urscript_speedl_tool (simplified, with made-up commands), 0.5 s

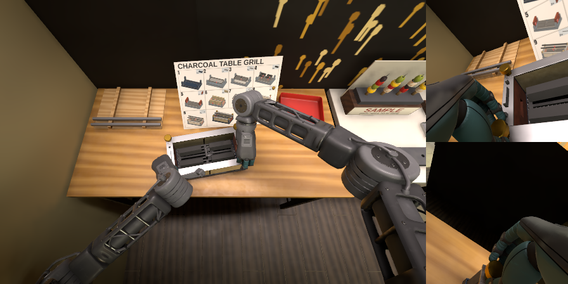R 122 695 243, 1 100 -3, -2 -3 -100, 22, tips 15 28 124, 24 65 125, 6 66 125, -10 40 65. L -151 694 192, -2 100 2, 59 3 -81, 23, tips 15 -26 124, 24 -63 126, 6 -65 126, -10 -40 66. Base. Head 1 66. Camera 824, 0 91 40, 100 0 0

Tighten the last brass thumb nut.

right: speedl(in_tool([0.000, 0.001, 0.000, 0.01, -0.07, 1.89]), a=5)
right: rq_move(239)
right: set_thumb([0.001, 0.006, -0.001])
right: set_index([-0.001, -0.006, 0.000])
right: set_middle([-0.002, -0.005, 0.001])
right: set_ring([0.000, -0.001, -0.010])
left: speedl(in_tool([0.000, 0.000, 0.001, 0.00, 0.06, 2.00]), a=5)
left: rq_move(241)
left: set_thumb([0.003, -0.033, -0.011])
left: set_index([-0.001, 0.015, -0.003])
left: set_middle([-0.002, 0.016, -0.006])
left: set_ring([0.000, 0.000, -0.011])
set_base([0.000, 0.000, 0.000])
set_head([0.00, 0.00])
